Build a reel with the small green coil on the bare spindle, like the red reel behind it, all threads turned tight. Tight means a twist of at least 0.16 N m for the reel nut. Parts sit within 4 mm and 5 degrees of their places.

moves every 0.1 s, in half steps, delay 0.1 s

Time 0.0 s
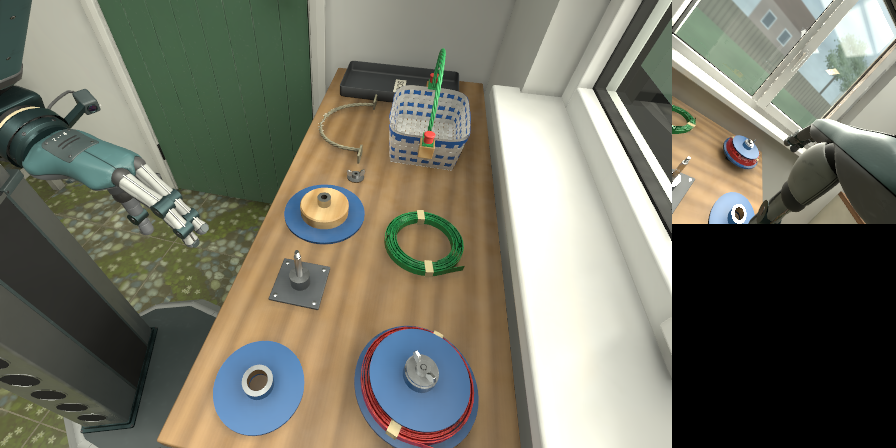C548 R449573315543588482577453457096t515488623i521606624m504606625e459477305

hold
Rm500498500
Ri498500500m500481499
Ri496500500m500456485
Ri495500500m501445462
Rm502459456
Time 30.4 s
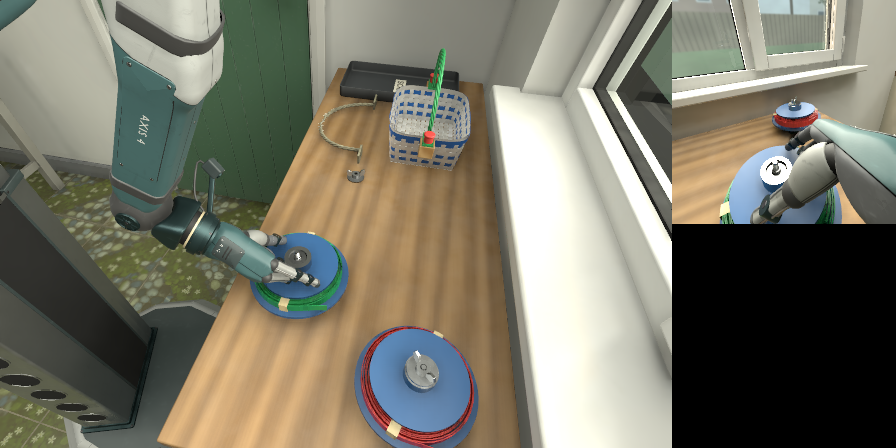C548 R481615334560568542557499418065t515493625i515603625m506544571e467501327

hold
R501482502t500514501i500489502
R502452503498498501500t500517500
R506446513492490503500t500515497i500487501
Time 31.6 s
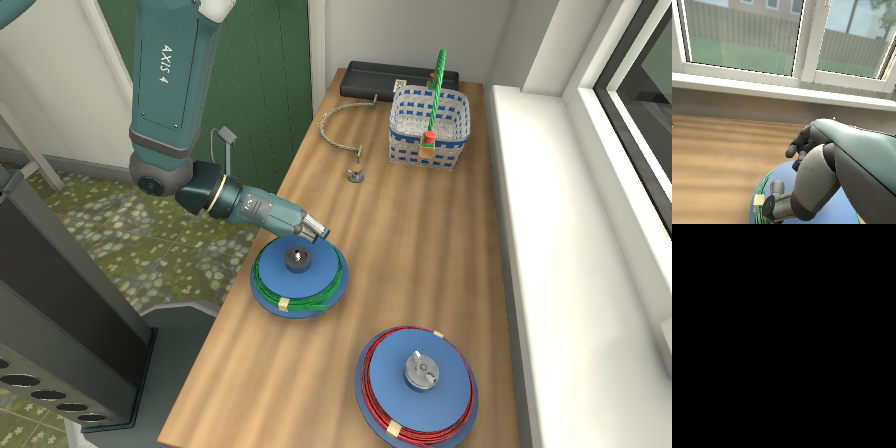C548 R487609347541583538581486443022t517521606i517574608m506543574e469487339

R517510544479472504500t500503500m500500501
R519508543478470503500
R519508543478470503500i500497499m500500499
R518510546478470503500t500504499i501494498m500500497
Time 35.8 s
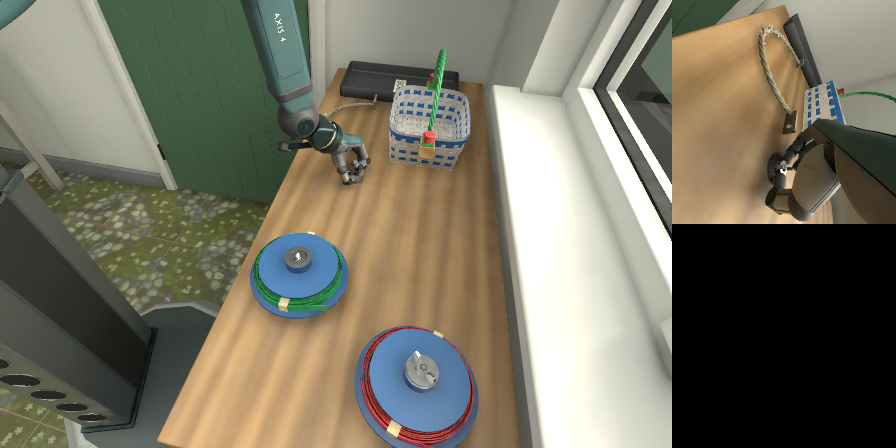C548 R512634407535591477555500583007t517530607i518560608m507544574e459500382

R499498498t501503498i501497498m500500498
R497474495t501506497i501495497m500500497
R496448486500502500500t501505498m500500497
R485444455500506500500t499501499i500498498m500500497
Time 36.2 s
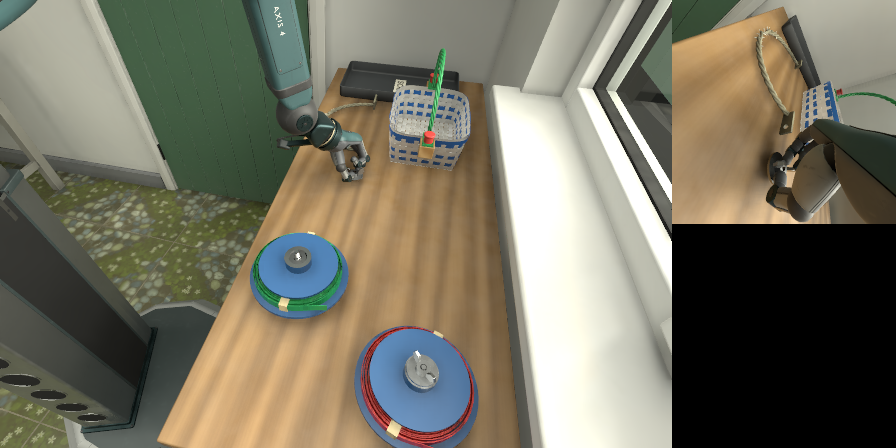C548 R511630406535591477555500583005t518532606i518559607m507544572e459497382

R471456423500512500500i500498499m500500497
R465466403500516500500i501497498m500500497
R464470399500518500500t500502499i501496498m500500497
R463472397498518501500i501495498m500500497
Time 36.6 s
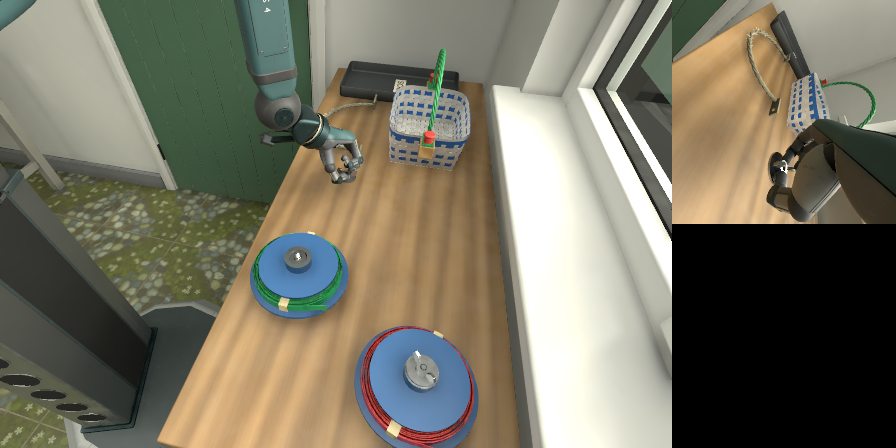C548 R505621390533591474563499578005t517532605i518560607m507544568e462485377

R463472397498518501500t501503499m500500497
R463472397500520500500t500503498i501494497m500500497
R465472396500522500500
R465472396500524500500t499505498i501491496m500501498
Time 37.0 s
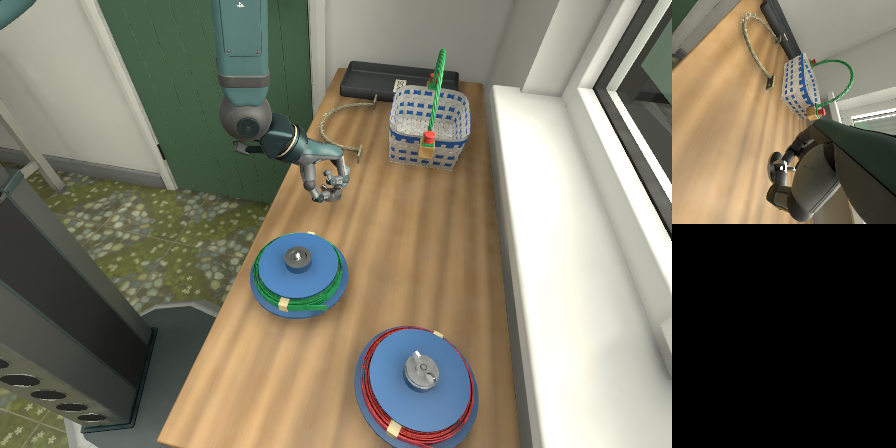C548 R496614367529591469574499567004t518533606i518560607m507544564e466477362

R464472394498524501500
R464472394498524501500
R463472397500526500500
R467474402499526498500
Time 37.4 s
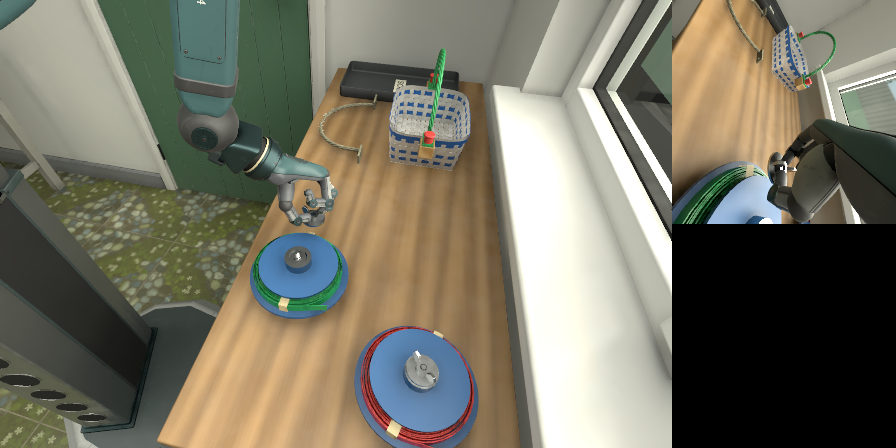C548 R489609348523591465584500555004t518533606i518559608m507545563e467473351

R470480414500524500500
R480498441498516501500
R490516466498508501500t500504498i501493496
R496516486t500501499i501495497
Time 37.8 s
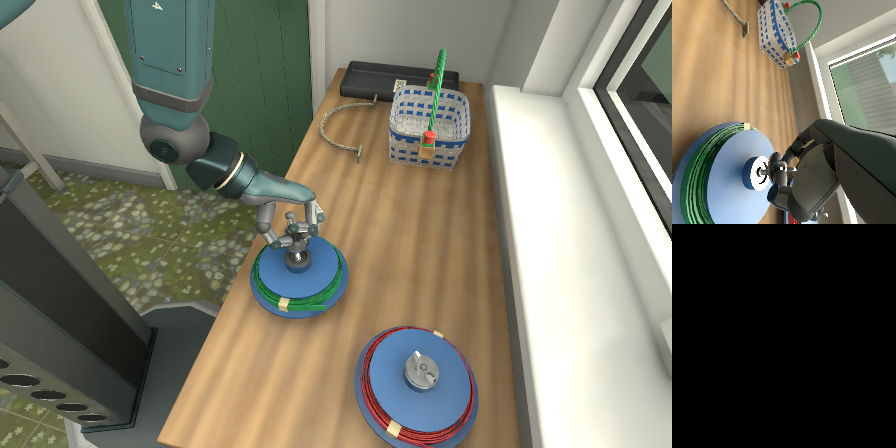C548 R483608333518591462591500542004t518533606i518559608m507545563e467472337

Ri501495498
Rm500500501
hold
Rm500500502
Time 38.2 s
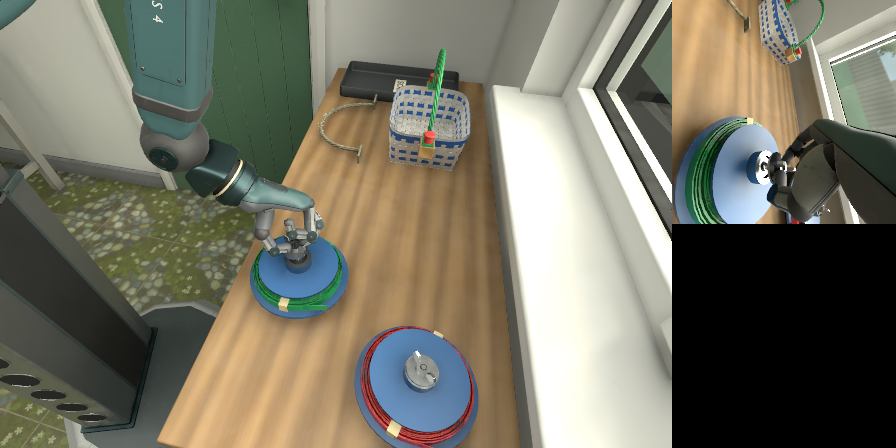C548 R483608333518591461591500541005t518532606i518560608m507545563e467472336

hold
hold
R500502500501502497500
R503502501503504493500
R503504501503504493500
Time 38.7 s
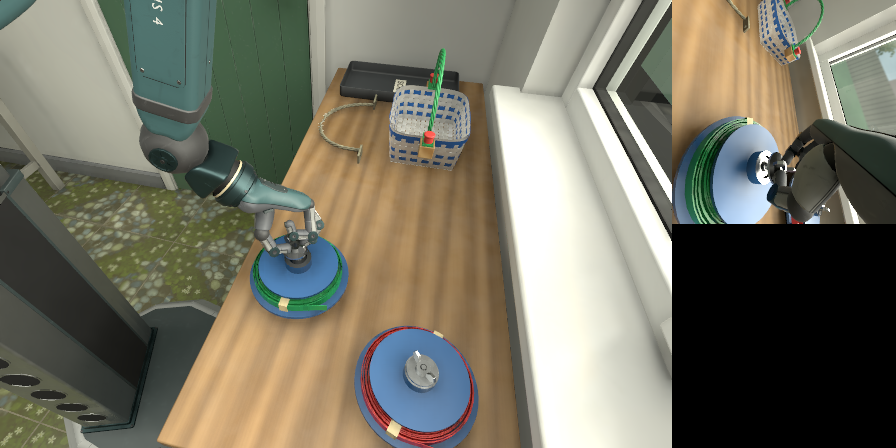C548 R483609333518591462591499541005t518532606i518560608m507545565e467473336

R500506500
R500508500
R500508500
R500508500
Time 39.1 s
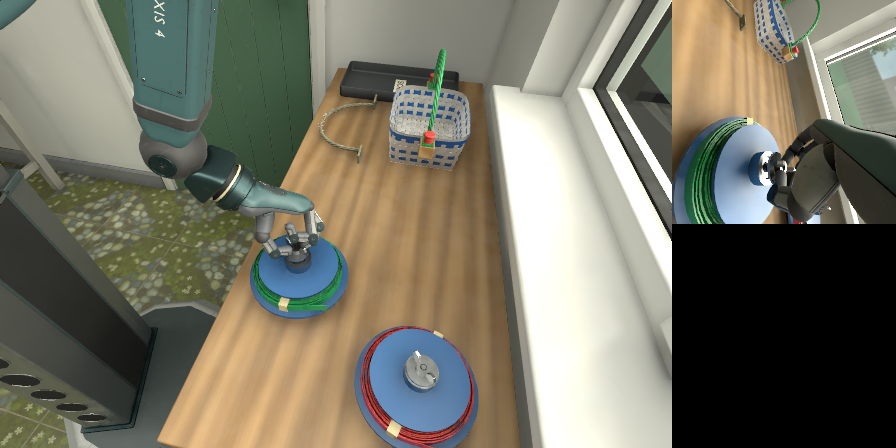C548 R483610333520591463592496540005t518532606i518560608m507545565e468475336

R500506500
R500506500
R500508500
hold
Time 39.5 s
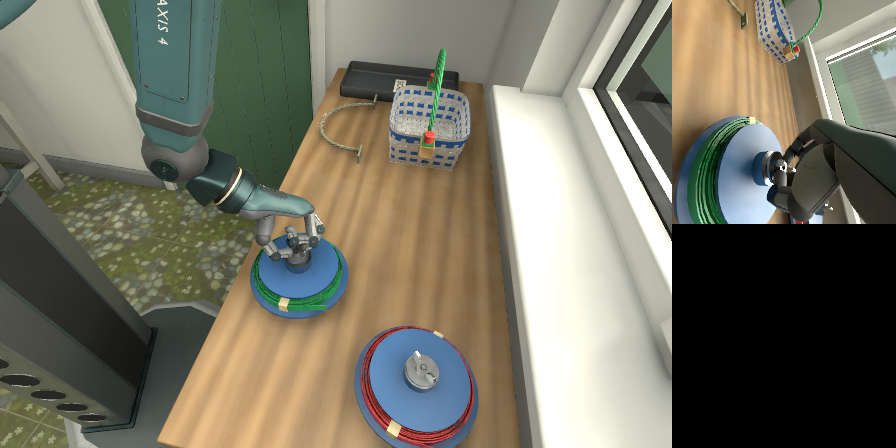C548 R483612333520590462592496540005t518532606i518560608m507545565e468477336

R498504501t499501500i501494497
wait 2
R500500500i501493496m500500499
Rt500502499
Rm500500498
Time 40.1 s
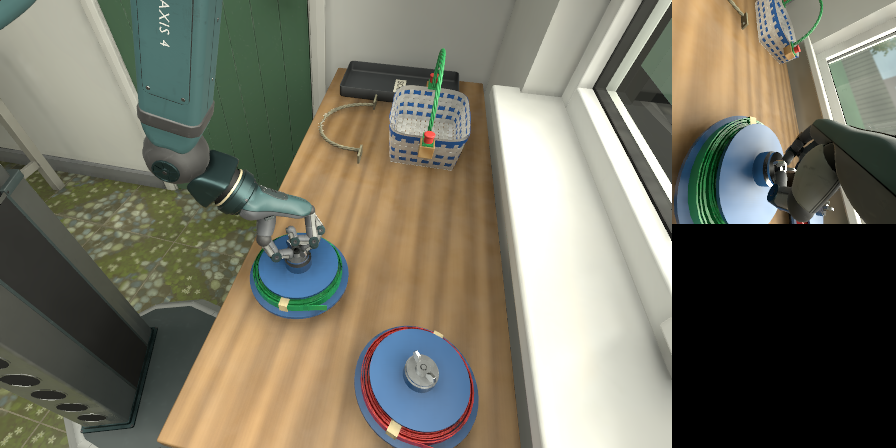C548 R483612333520591463592496540005t518532606i518559608m507545564e468477336

Ri501494497
R500500500
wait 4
Rt500501500i501497499
R498502501t500499500i500501500
Rt500497500i500502500
Rt500495500i499504500
R500502500t500493500i499508500m500499503
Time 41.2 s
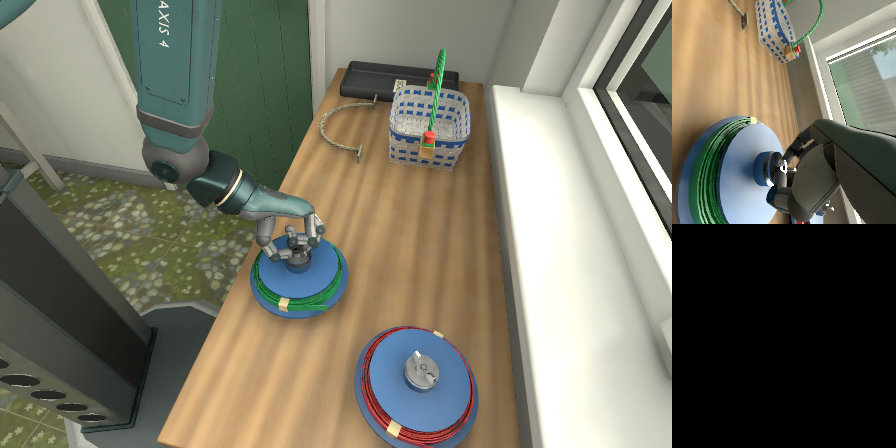C548 R483612333520591463592496540008t518530606i518562608m507545563e468478336

Rt500493501i499508500m500499507
Rt499494501i499507500m500498507
Rt499495501m500500506
R500490500t498486503i498512503m500500505
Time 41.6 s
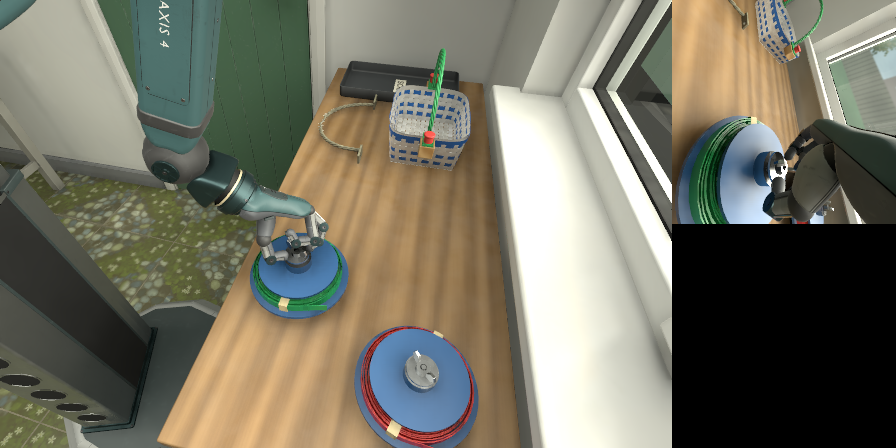C548 R483612333520591463592496540018t517524606i517570608m507543570e468478336

R500472500t499477513i498518515
R498462501506506501500t500480516i499517516
R493462504514514503500t500492512
R492472506519520504500t499501505
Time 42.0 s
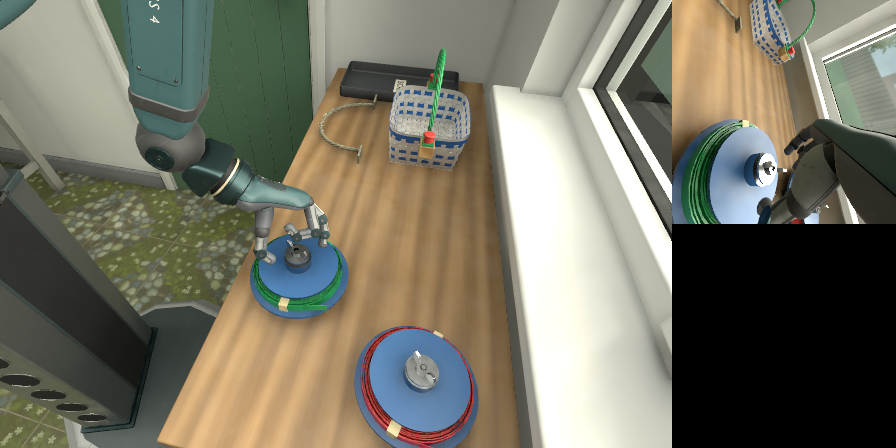C548 R483606333518592465593496537050t516502621i515590623m507543574e467473336

R490484507523522506500
R488490508523524506500t500501501
R488492508523526506500t500499500
R488492508523526506500
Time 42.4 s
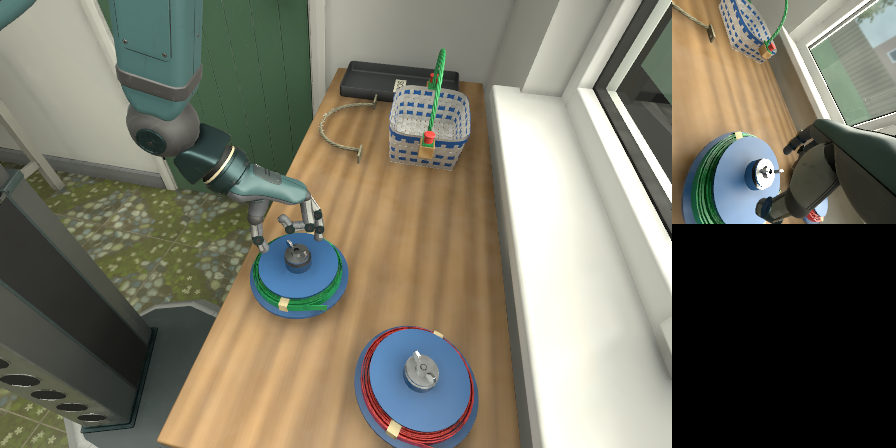C548 R480603335510597478598495520047t515504624i515590625m507543574e466466336

R488492508523526506500
R488494508520526506500
R490494507520524506500
R492494506515520505500
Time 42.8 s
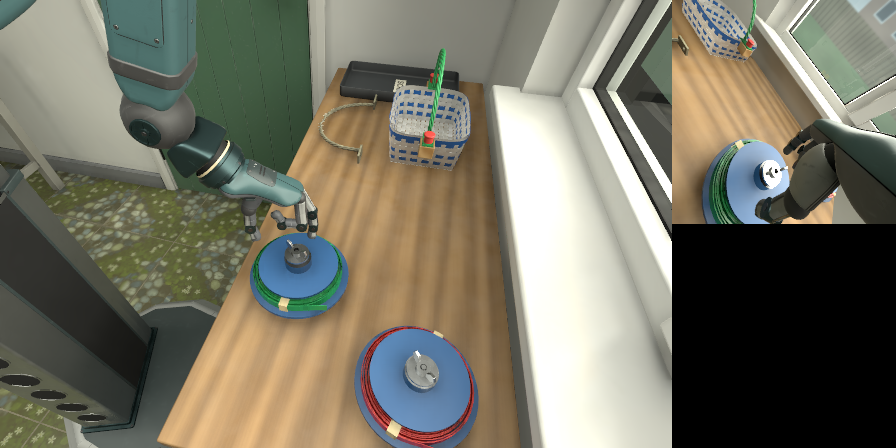C548 R477601338502600494600498498048t515504624i515590625m507543574e465463336

R493496504512514504500
R495498503507508503500
hold
hold
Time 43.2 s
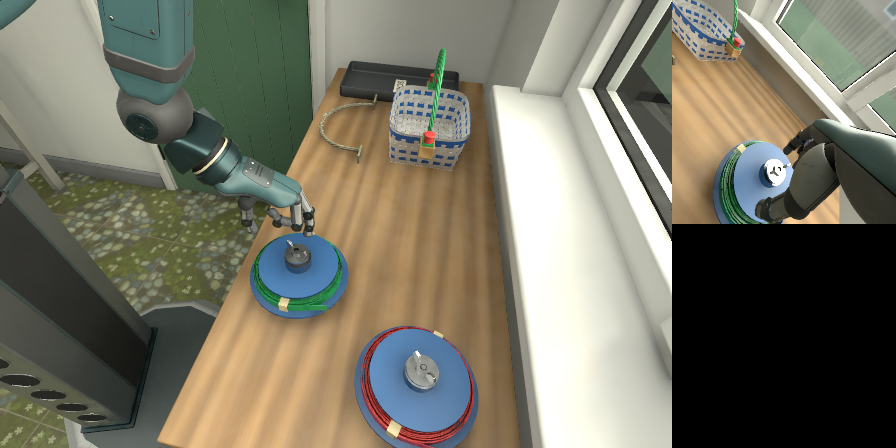C548 R476601338500600500600500491048t515504624i515590625m507543574e464462336

R500500500500500500500
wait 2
R501512497
R501524497
R502528496500502500500
R504522495
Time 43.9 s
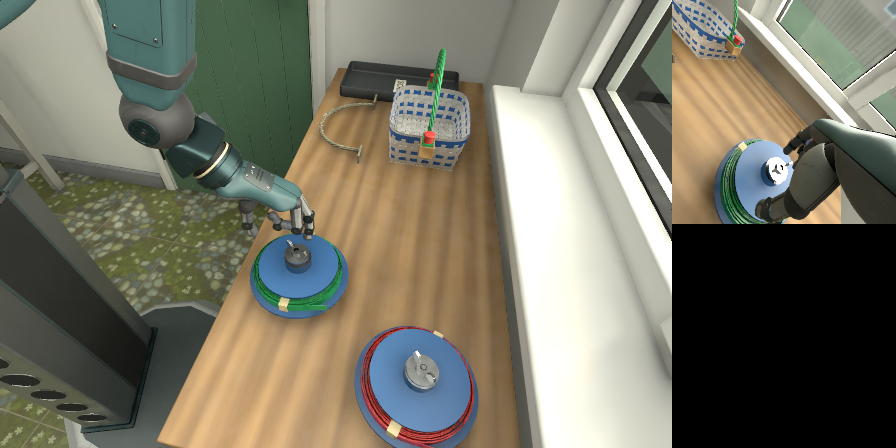C548 R476603338500600500600500491048t515504624i515590625m507543574e465464335

R502516489500504500500
R501510480500506500500
R492504469500510500500
R481500467500510500500
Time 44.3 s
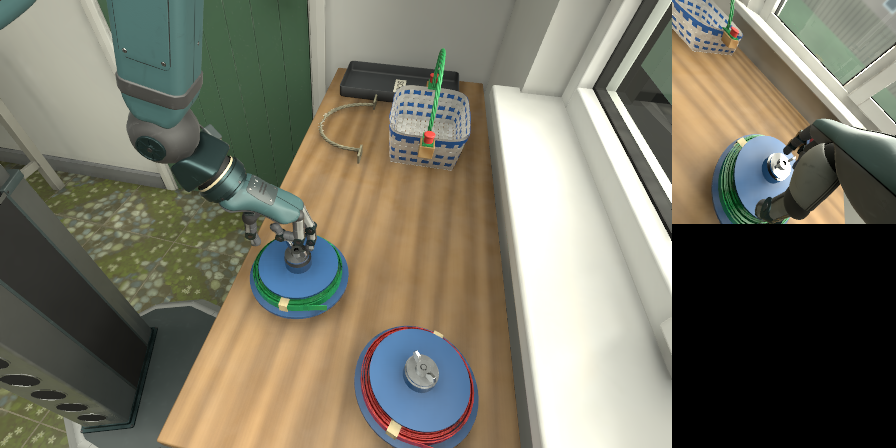C548 R477607336500600500599500488048t515504624i515590625m507543574e466468333

R464500478500508500500
R453500495i499499500
R458500516500496500500i499497500
R470502531500490500500
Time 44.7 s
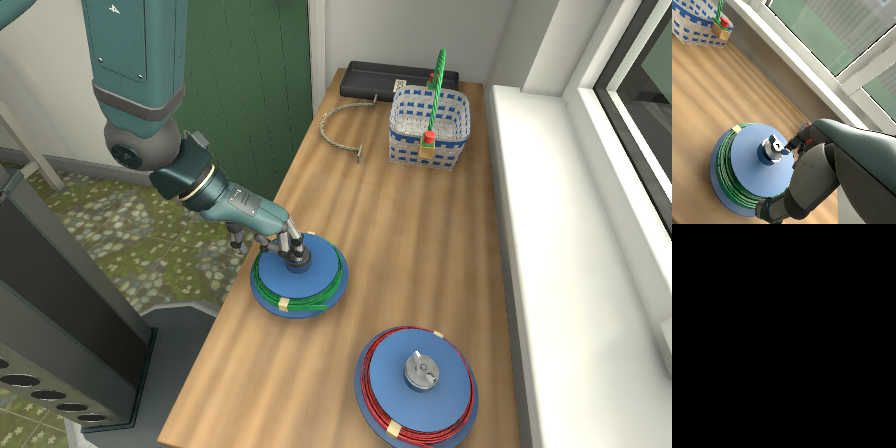C548 R471607332500600500598500483050t515504624i516593624m507543574e466470329

R493502540500486500500i500495500
R516500539500486500500i501495501
R538500528500490500500
R549500509
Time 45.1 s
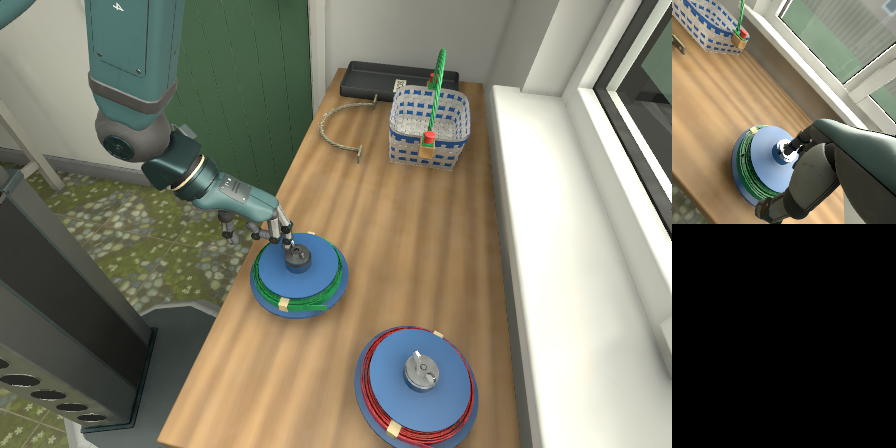C548 R469607339500600500600500491046t515504624i514587625m507543574e467470336

R544500487500504500500i501502500
R532500469500510500500i501504500
R510500460500512500500i500505500
R485500459500512500500i500505499
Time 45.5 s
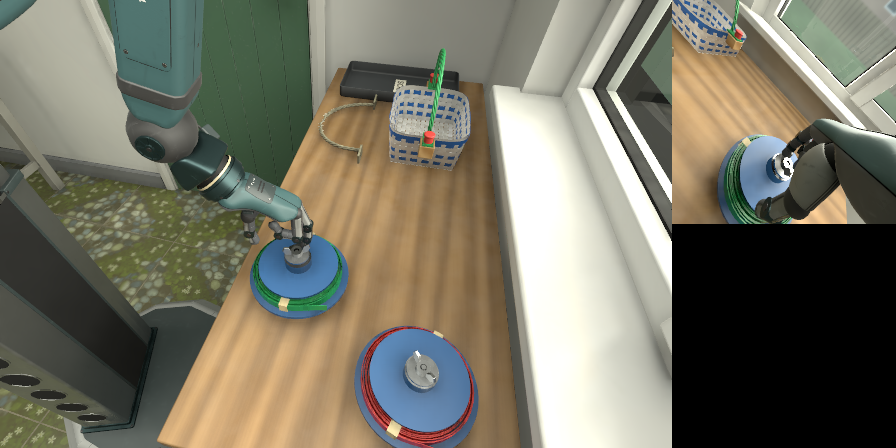C548 R477607337500600500599500489046t515504624i516585625m507543574e466468334

R465500473500510500500i499504499
R453500490
R454500511500498500500i498499500
R465502528500492500500
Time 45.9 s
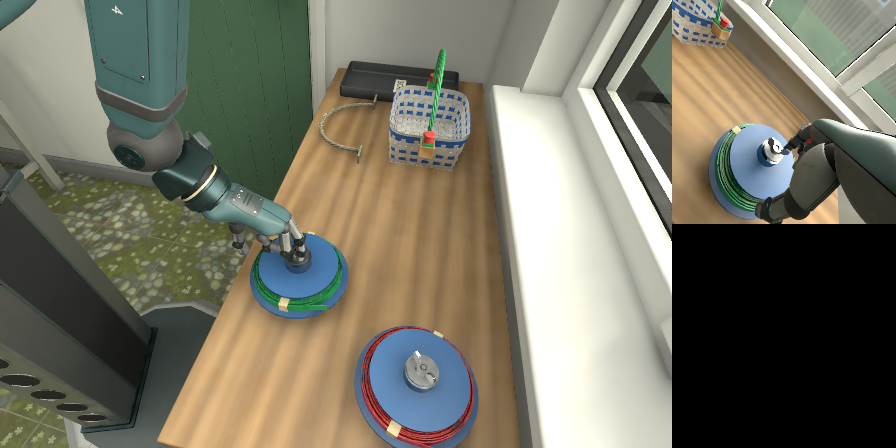C548 R470607332500600500599500483050t515504624i516595624m507543574e466470329

R488502539500488500500i499495501
R510502541500486500500i501493501
R533500531500488500500i503494501
R546500515
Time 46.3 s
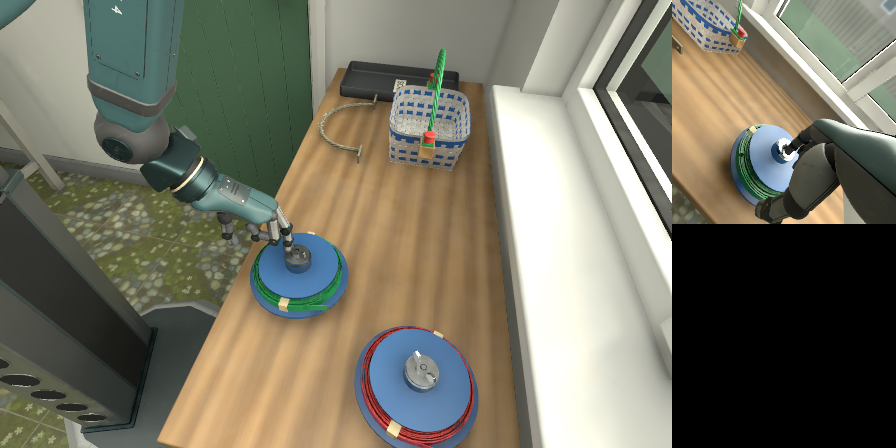C548 R468608338500600500599500489048t515504624i512590624m507543574e467471334

R548500492500502500500i502501500
R537500473500508500500i501503500
R515500461500510500500i501505500
R492500459500512500500i500505500
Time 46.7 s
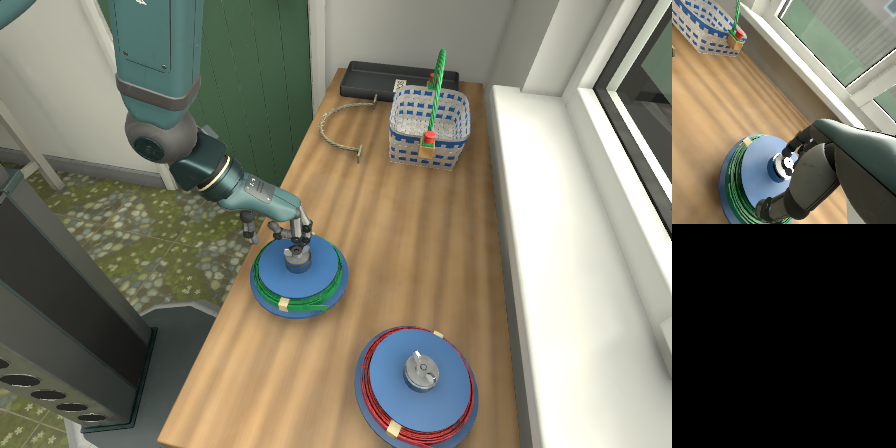C548 R477608337500600500599500489046t515503624i517585625m507543574e466469333

R470500469500510500500i499505499
R454500485500506500500
R452502507500500500500i498500500
R462502525500494500500i498497500
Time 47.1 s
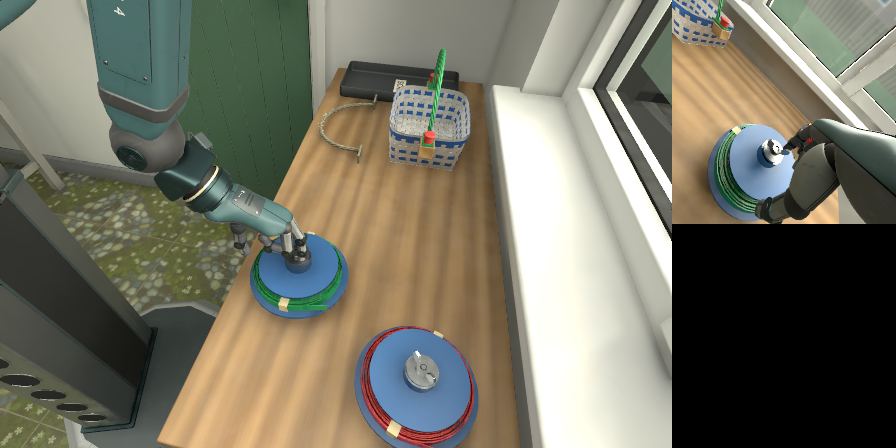C548 R471608332500600500599500483050t515503624i516595624m507543574e466471329

R484500537500488500500i498495501
R506500542501486502500i500493501
R529502533500488500500i502494501
R545502521500492500500i503496501
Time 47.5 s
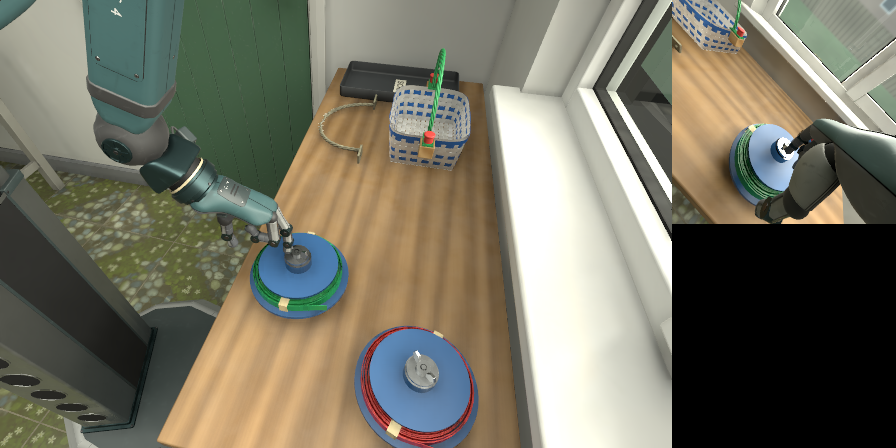C548 R468608338500600500599500489049t515504624i512591624m507543574e467471334

R548500497500500500500i503500500
R541500478500506500500i502503500
R519500463500510500500i501505500
R497500459500512500500i500505500
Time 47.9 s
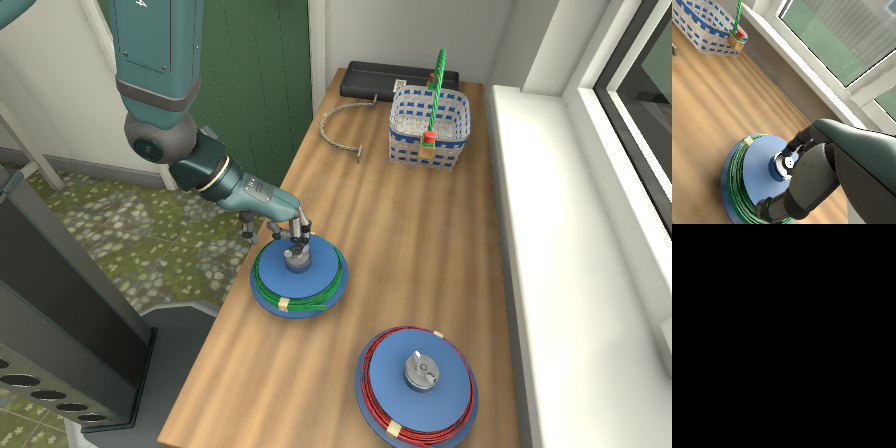C548 R477608337500600500599500489046t515503624i517585625m507543574e466469333

R475500466500512500500i499505499
R458500480500508500500i498503499
R452500503500500500500
R459500522500494500500i498498500
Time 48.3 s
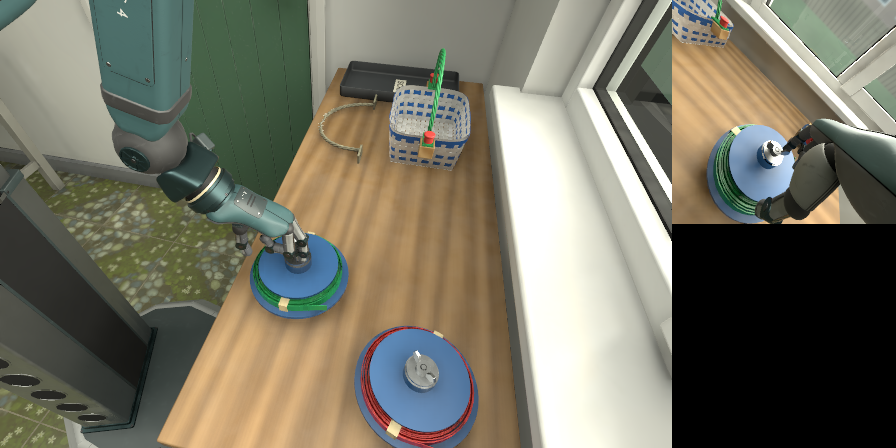C548 R472608332500600500599500483050t515503624i517593624m507543574e466470329

R478502536500490500500i499495500
R500502540500486500500i500494501
R525500534500488500500i501494501
R541500523500492500500i502496501
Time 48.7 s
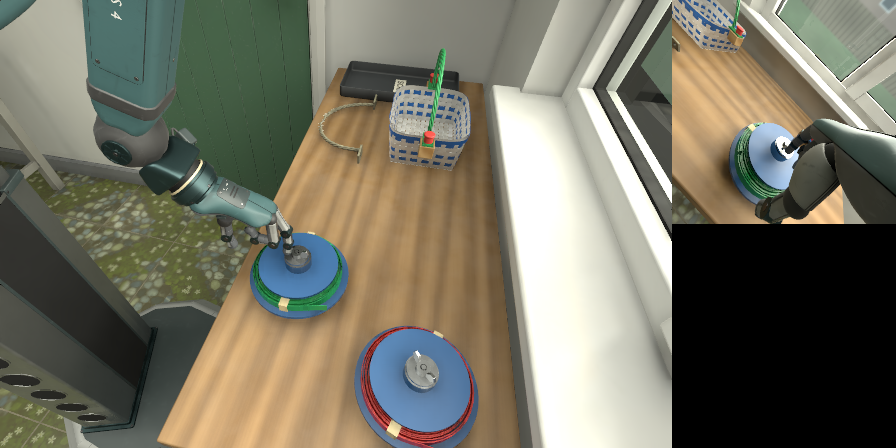C548 R468608338500600500599500490048t515504624i513589624m507543574e467472335

R540500507i502500501
R531500496500500500500
R518500495i501505500
Ri500506499
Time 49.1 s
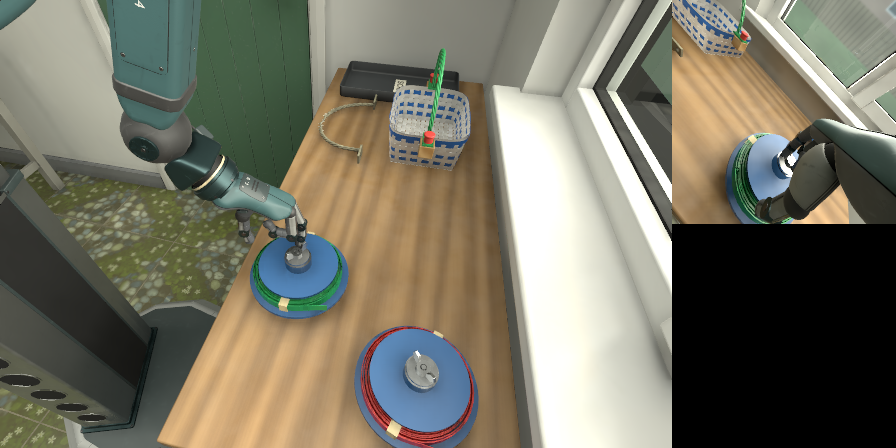C548 R474608339500600500600500492046t515503624i515585626m507543574e467470336

Ri500506499
Ri500505499
hold
R504500495i499502500
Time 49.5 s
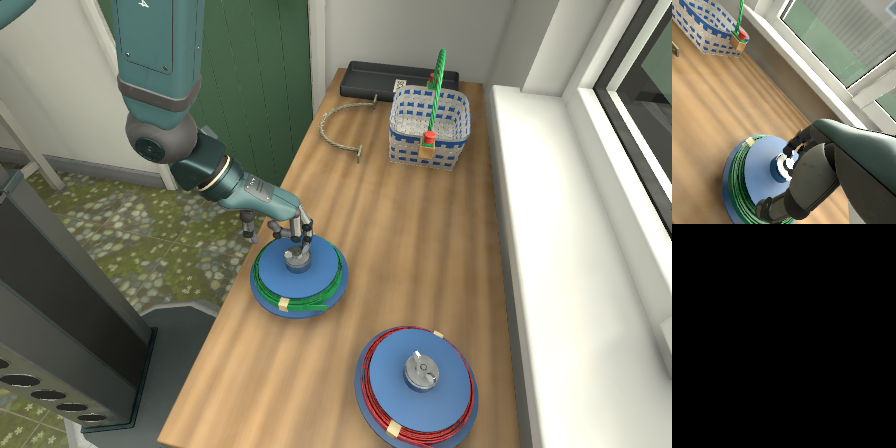C548 R475608339500600500600500491048t515503624i516590625m507543574e467470336

R507500493500502500500
R508500490
R507500488500504500500
R507500488i498502499
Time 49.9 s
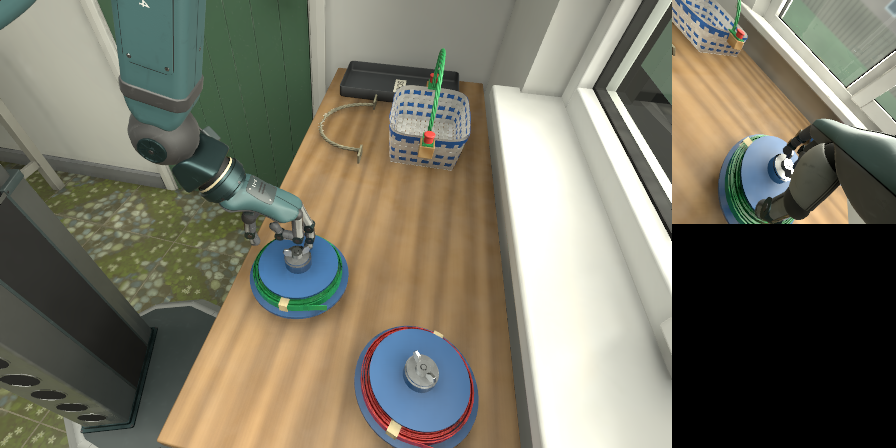C548 R476608338500600500600500490048t515503624i516590625m507543574e467470335

R504500488500504500500
R503500486500504500500
R500500486500504500500i499501500
R497500485500504500500
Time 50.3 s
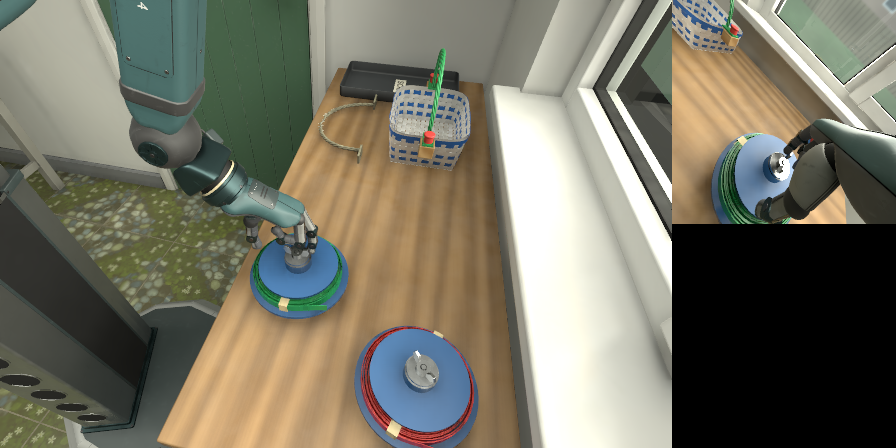C548 R477608336500600500599500488048t515503624i515590624m507543574e466469333

R495500484500504500500
R495500484500504500500i497501500
R492500484500506500500
R489500483
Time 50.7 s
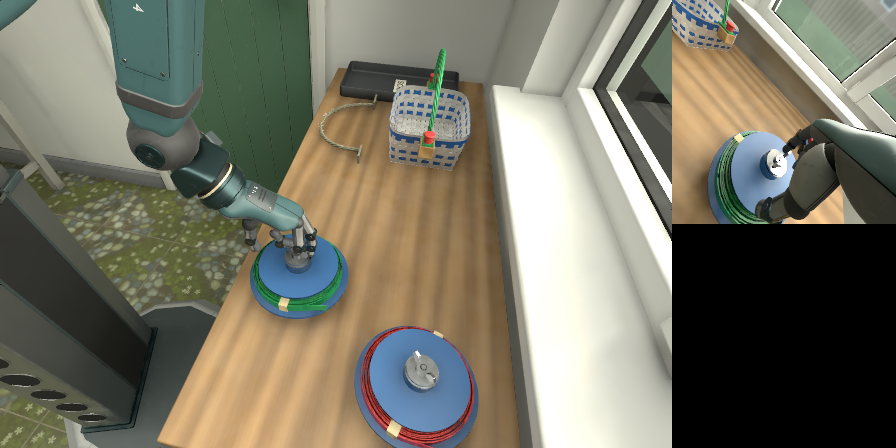C548 R477608335500600500599500487049t515503624i517591625m507543574e466469332

R486500483500506500500
R483500482i495497499
R483500482501506502500i495495500
R482500483i494493500
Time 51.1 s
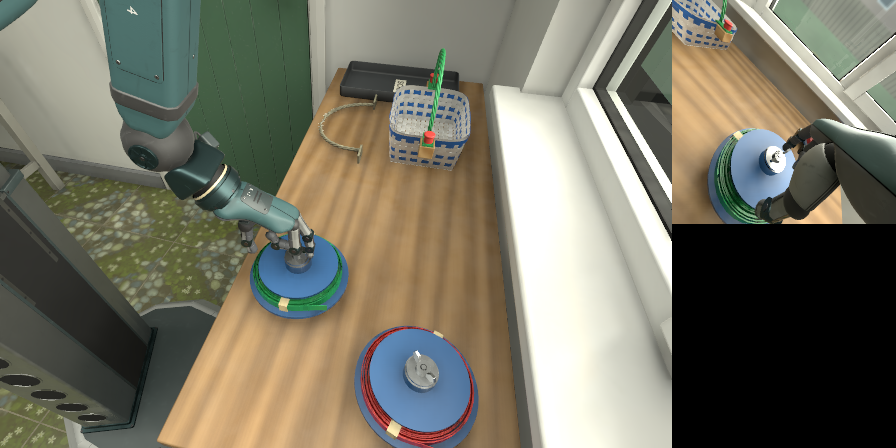C548 R475608334500600500599500485051t515503624i519596624m507543574e466470331

R480500484i493491500
R478500485i493488500
R499498498500500500500i492485501
Ri492482501
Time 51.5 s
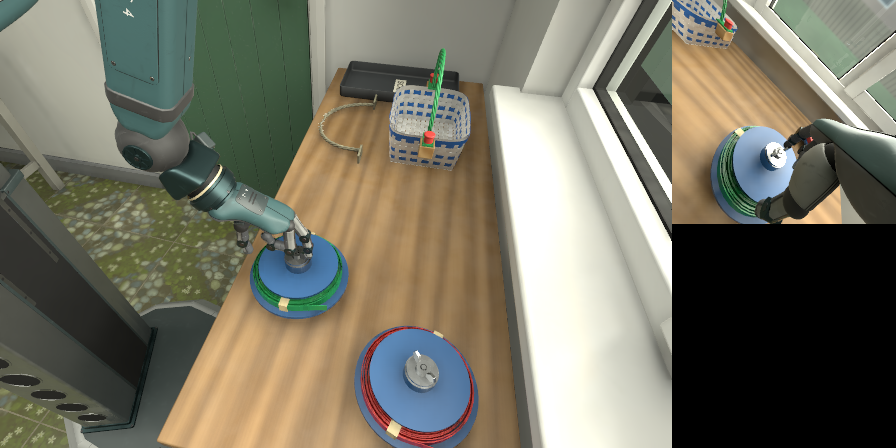C548 R474608333500600500599500485053t515504624i520600623m507543574e466470330

Ri493481500
R491500489i495483500
Ri495483500
Ri496483500
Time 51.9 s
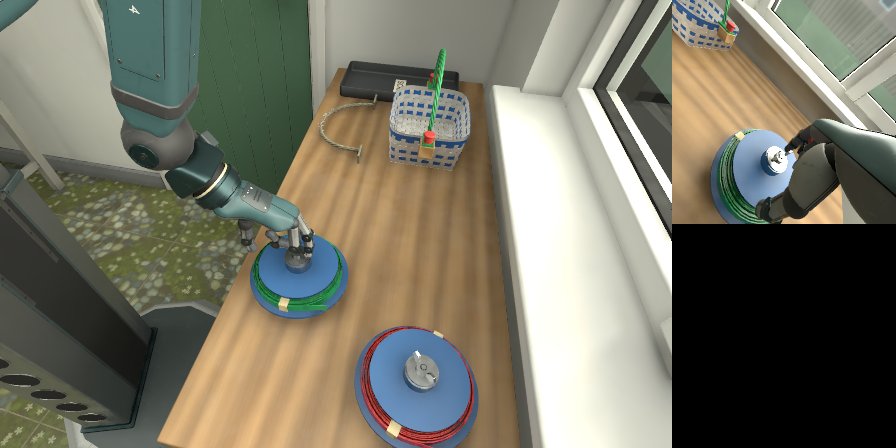C548 R475608334500600500599500486050t515504624i514594624m507543574e466470332

Ri497483500
R487498492i497482500
R489496495t500497501i497485502
R489480495500502500500t500485500i496498503
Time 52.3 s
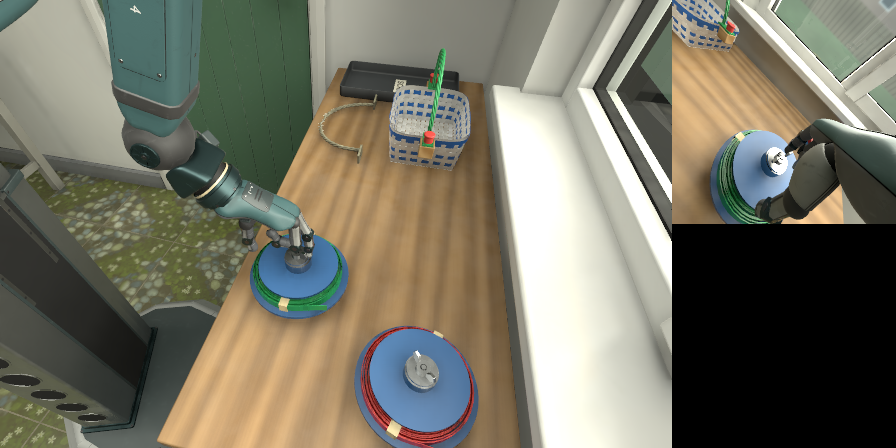C548 R476608335500600500599500486049t515503624i513592624m507543574e466470332

R488460493t500485499i497501502
R486450486498504489500i497503499
R485450477497508478500i499505498
R486460471496510472500i502510498
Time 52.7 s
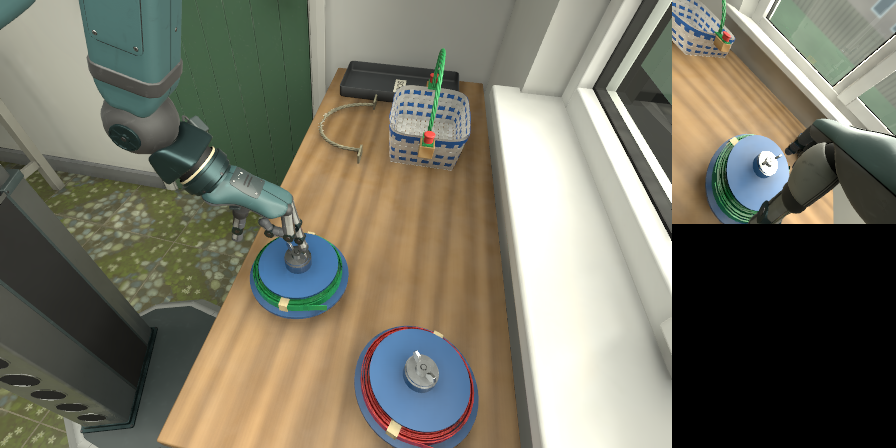C548 R473599333508600499598492484065t515488623i511594627m507543574e464464330

R486470471495510470500i502511497
R483474471493510468500i503510498
R481474472493510468500i503506498
R484478472494510468500i502504499
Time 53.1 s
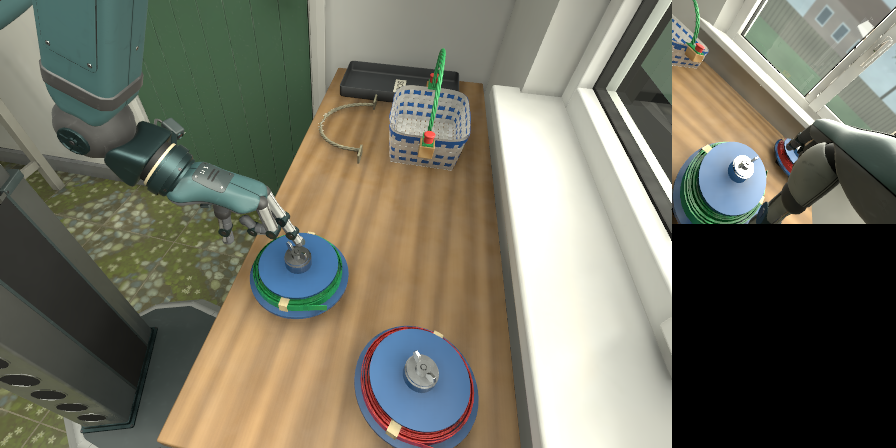C548 R472593328526596494594473479070t515488623i514603624m507543574e465468326

R485480474493510471500
R488484479495508477500
R490488485496506483500
R494494492
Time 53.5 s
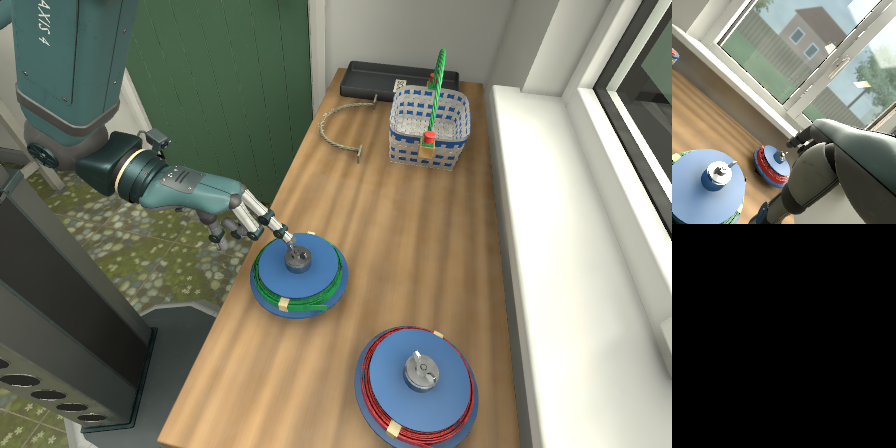C548 R469589322544589488585455474071t515488623i515606624m507543574e465479319

hold
hold
hold
hold
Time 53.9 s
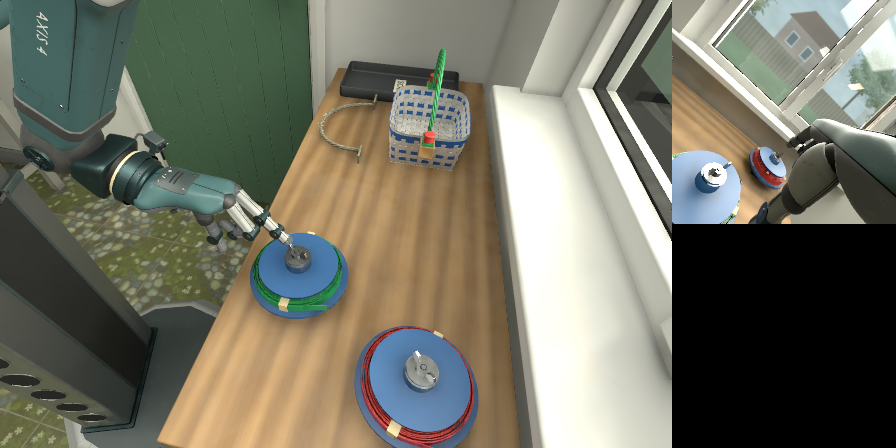C548 R469589322545589488585454474071t515488623i515605624m507543574e465480319

hold
hold
hold
hold
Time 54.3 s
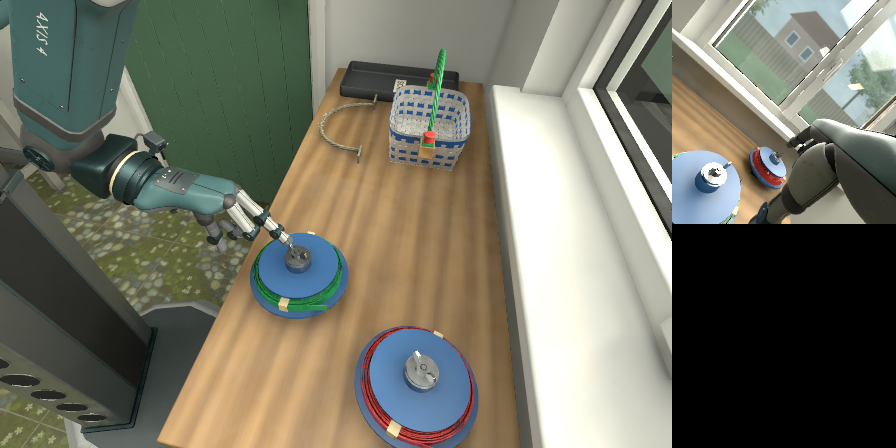C548 R469589322545589488585454474071t515488623i515605624m507543574e465480319

done
